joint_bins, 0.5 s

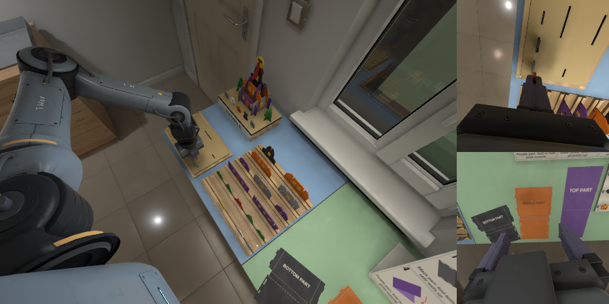R joints -35 129 8 125 -46 9 143, 370 -385 254, 0 0 -100, 0 -100 0, 94. L joints 78 75 -112 113 -61 -15 26, 334 406 105, -1 0 -100, 99 -14 -1, 3. Torso joints 550. Base. Head 47 63. Camera 203 47 838, 31 34 -89, 74 -68 0

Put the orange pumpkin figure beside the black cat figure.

128 128 128 128 128 128 128 255 124 144 133 86 136 152 75 1 128 128 128 128 128 128
